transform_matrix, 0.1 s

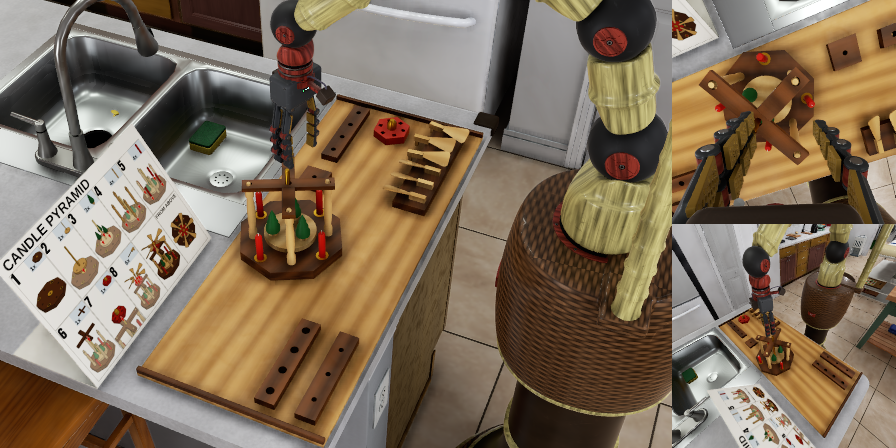R 630 -13 245, 1 0 -100, -38 -92 0, 65. Base. Camera 94 1247 1385, 24 -67 -70, -94 -34 0
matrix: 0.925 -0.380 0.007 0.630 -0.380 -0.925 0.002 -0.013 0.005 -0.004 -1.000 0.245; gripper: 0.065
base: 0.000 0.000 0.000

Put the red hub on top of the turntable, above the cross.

matrix: 0.925 -0.381 0.001 0.620 -0.381 -0.925 0.000 -0.064 0.001 0.000 -1.000 0.239; gripper: 0.038
